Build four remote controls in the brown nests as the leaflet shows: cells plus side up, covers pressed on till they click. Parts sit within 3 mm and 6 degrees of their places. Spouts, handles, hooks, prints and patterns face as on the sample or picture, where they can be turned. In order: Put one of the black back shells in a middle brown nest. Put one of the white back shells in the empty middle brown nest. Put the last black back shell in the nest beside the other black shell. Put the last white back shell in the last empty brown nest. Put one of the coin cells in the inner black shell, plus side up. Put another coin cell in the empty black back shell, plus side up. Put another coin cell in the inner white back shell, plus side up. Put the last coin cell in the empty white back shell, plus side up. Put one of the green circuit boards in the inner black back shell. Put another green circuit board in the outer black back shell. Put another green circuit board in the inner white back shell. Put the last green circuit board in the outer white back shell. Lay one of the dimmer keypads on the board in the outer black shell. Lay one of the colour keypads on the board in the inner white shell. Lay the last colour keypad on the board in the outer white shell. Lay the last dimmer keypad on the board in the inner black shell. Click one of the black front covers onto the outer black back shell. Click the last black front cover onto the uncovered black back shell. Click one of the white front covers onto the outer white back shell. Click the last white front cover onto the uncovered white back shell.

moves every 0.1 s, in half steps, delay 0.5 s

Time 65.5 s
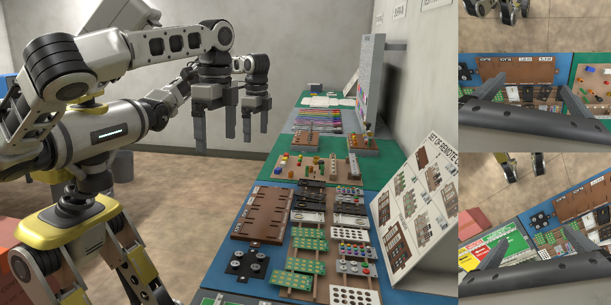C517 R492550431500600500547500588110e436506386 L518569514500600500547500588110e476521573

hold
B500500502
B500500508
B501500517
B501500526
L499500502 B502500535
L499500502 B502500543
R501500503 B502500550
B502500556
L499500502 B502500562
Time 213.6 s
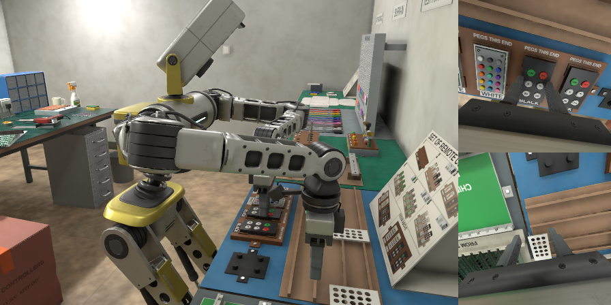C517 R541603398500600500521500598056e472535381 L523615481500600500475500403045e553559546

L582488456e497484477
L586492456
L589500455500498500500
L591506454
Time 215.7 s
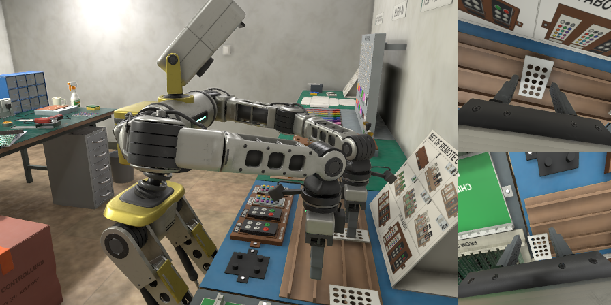C517 R541603398500600500521500598056e472535381 L575614453500600500478500402064e544556518

L500502500500500500490
hold
hold
hold
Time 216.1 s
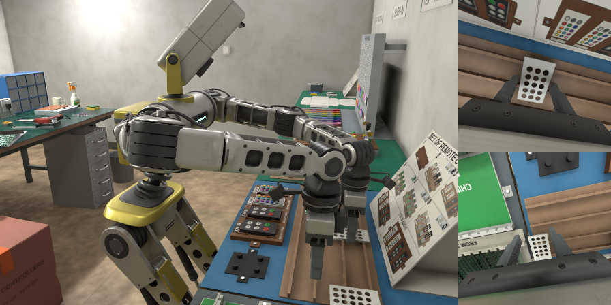C517 R541603398500600500521500598056e472535381 L575618453500600500478500402064e544558518

L500498500
L500490500
L500482500
L499476502
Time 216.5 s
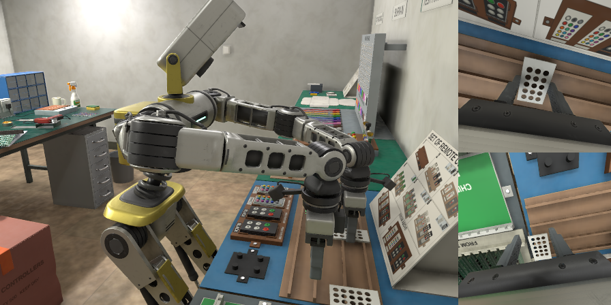C517 R541603398500600500521500598056e472535381 L575618453500600500478500402055e544558518

L497472507
L488474521e520482533
L476478539e530482560
L465480559
L457482571
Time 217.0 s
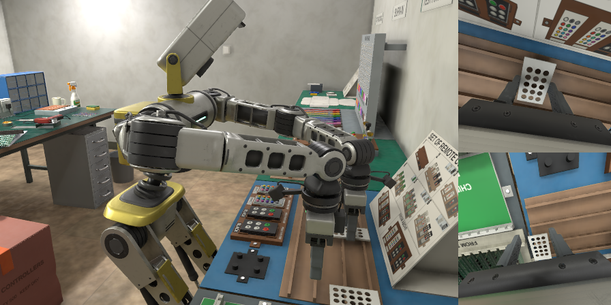C517 R541603398500600500521500598056e472535381 L575616453500600500478500402056e544558518

L454482578499502502500
L453484580
L452488581
L450494581
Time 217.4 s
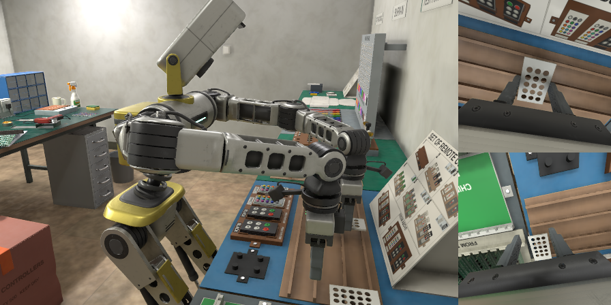C517 R541603398500600500521500598056e472535381 L572611457501600500478500402056e548554525

L449500582502502501500
L449502584e495494579
L449506584
L448510586
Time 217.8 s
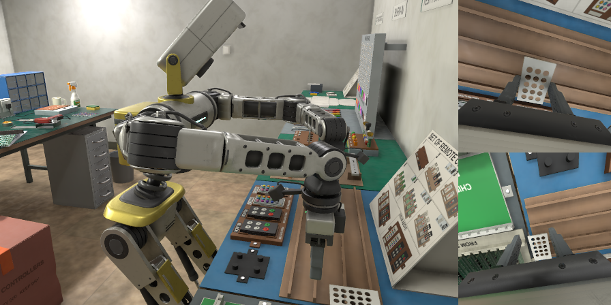C517 R541603398500600500521500598056e472535381 L563607473500600499477500403056e553553545

L447516588
L445520587501502503500
L449522582
L455522576
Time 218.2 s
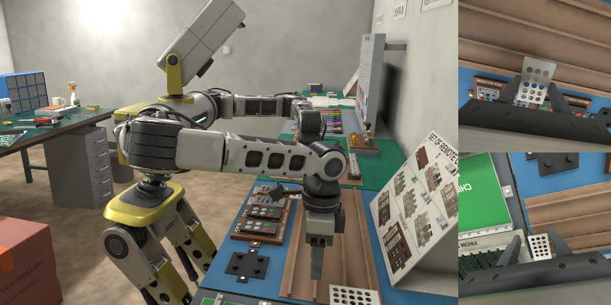C517 R541603398500600500521500598056e472535381 L552606491501600500476500403056e553553563

L466518555
L479514532
L492510514
L498506505
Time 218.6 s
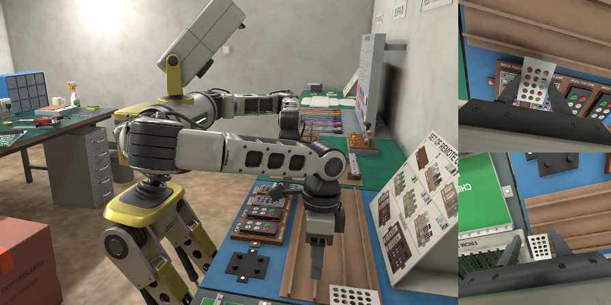C517 R541603398500600500521500598056e472536381 L541609509500600500476500403056e549554581

hold
hold
hold
L501504498
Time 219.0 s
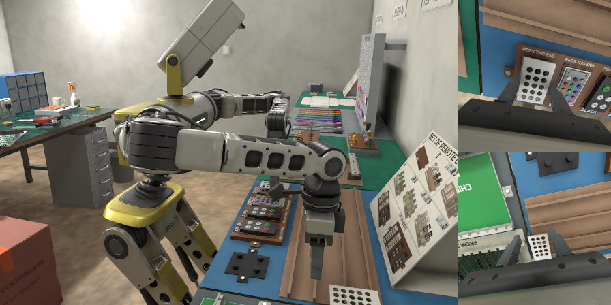C517 R541603398500600500521500598056e472536381 L534613521500600500475500403056e543556593

L501506498
L500508500
L500508500
L500506500
L500504500500502500506
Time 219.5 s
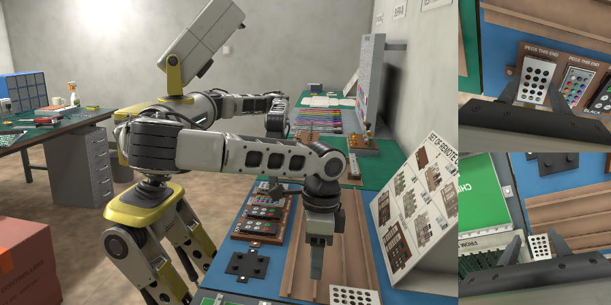C517 R541603398500600500521500598056e472536381 L533614522500600500475500403056e543557594

hold
hold
hold
L500498500
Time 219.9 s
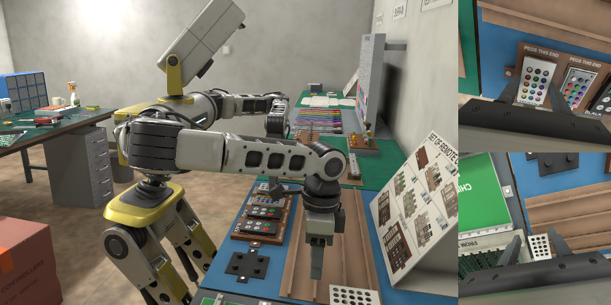C517 R541603398500600500521500598056e472536381 L533615522500600500475500403056e543557593

L500492500
L500486500
L500490500
L500496500
hold
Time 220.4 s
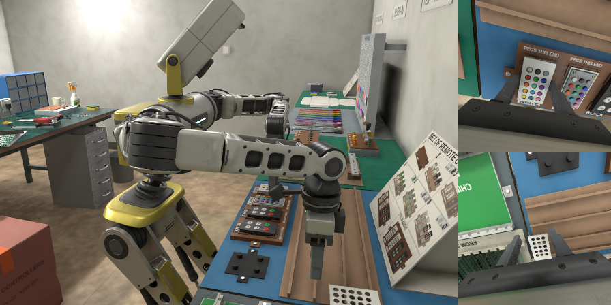C517 R541603398500600500521500598056e472536381 L533616522500600500474500403062e543558593

L500500500500500500483
hold
hold
hold
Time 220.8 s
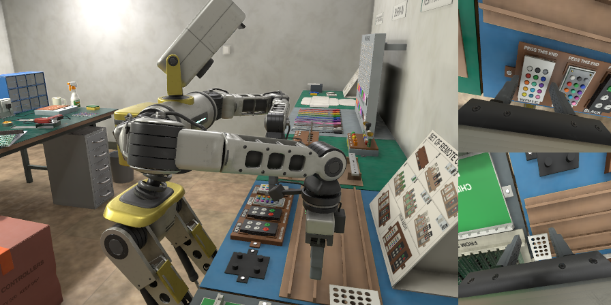C517 R541603398500600500521500598056e472536381 L533614522500600500474500403062e543557594

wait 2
L500502500
L500508500
L500514500
L500520500
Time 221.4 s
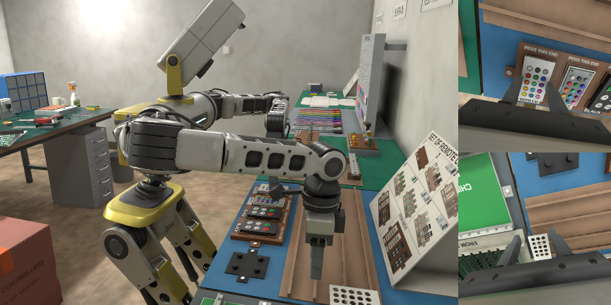C517 R541603398500600500521500598056e472536381 L533614522500600500474500403045e543557594

L500522500
L500528500
L500530500
hold
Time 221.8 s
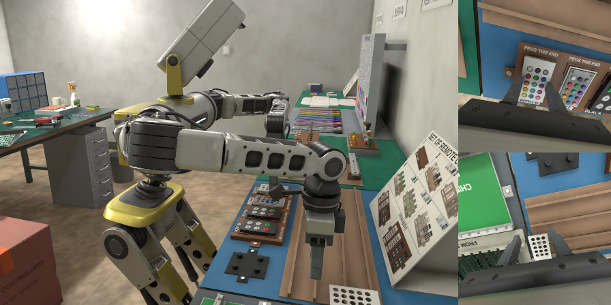C517 R541603398500600500521500598056e472536381 L533615522500600500474500403045e543557594

hold
R509502500500500500508 L499520502
R517504497 L499510502
R534510493 L501496503500498500500
R548518491 L503480503e499480502
R558528489 L507462508e495474511
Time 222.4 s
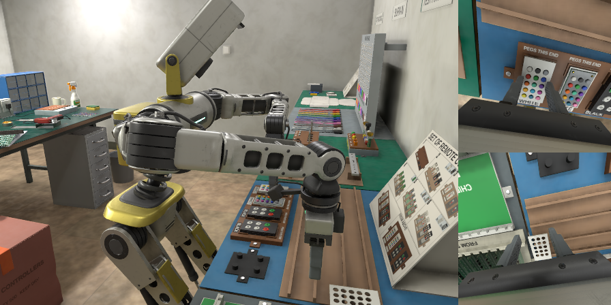C517 R540603398500600500521500598056e472535381 L533615522500600500474500403045e543558594

R561532486 L511450514
R553534489 L519442526
R543530493 L530438536
R527520495 L538440546
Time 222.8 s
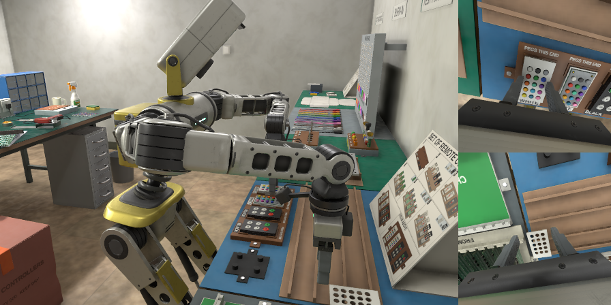C517 R545605397500600500521500598064e475536383 L533614522500600500475500403045e543558594

R513510495 L544446553
R503504497 L549454562
L554462566
L554470566
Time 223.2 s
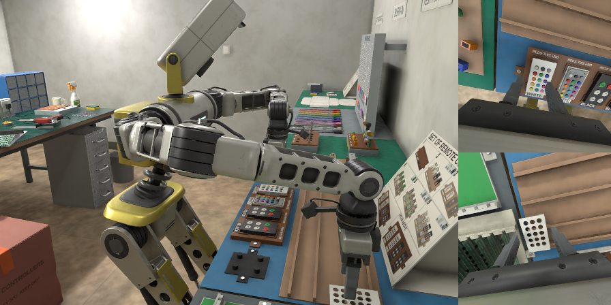C517 R557611395499600500521500598064e486540388 L537603526500600500475500403045e540552597

L548478559
L534488542
L519494522
L507498508
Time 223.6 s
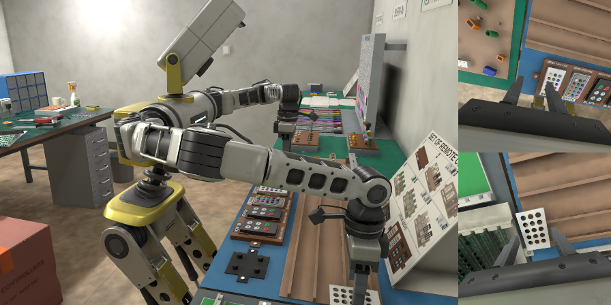C517 R560613394500600500521500598064e490542390 L547592538500600500475500403045e532548607

hold
hold
hold
R500508500505500498500
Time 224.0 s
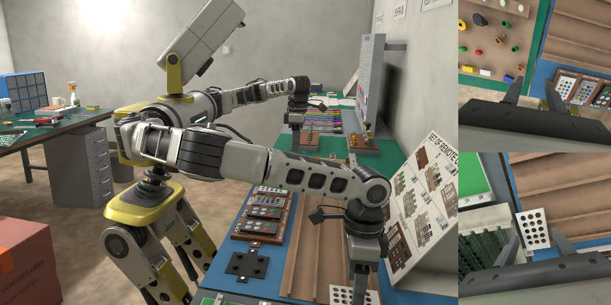C517 R560613394500600500521500598064e490542390 L555588549500600500475500403045e526548613

R500516500510500498500
R501520498510500498500
R502518501
R500514500503500499500
R500510500
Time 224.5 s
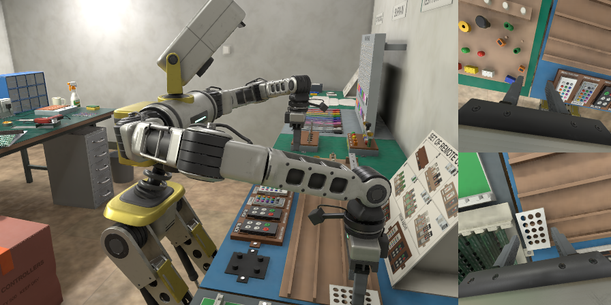C517 R560613394500600500521500598064e490542390 L556588550500600500475500403045e525548613

hold
R500500500500500500490
hold
hold
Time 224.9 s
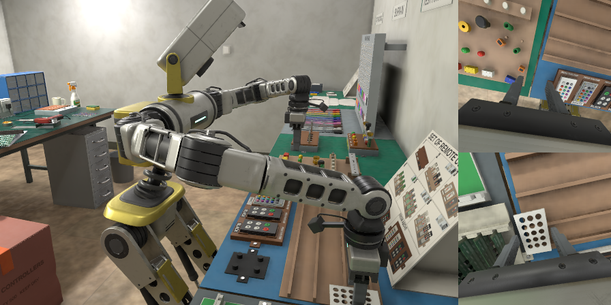C517 R560617394502600506521494598064e489545389 L556588550500600500475500403045e525548613

hold
R500498500
R500490500
R500482500
